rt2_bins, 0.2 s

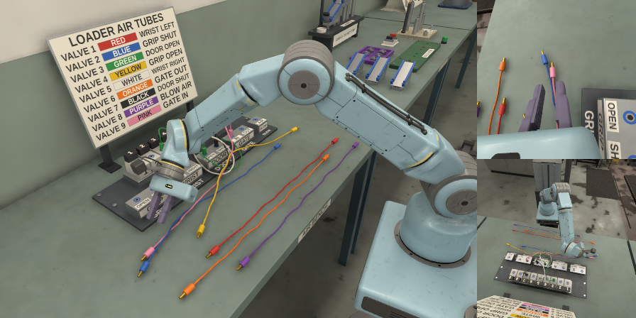R 627 327 922, -4 77 -63, 100 6 0, 19. Base. Camera 160 735 1472, 42 -71 -57, -87 -49 -3

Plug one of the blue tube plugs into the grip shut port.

0 126 133 119 130 129 123 189 128 128 128
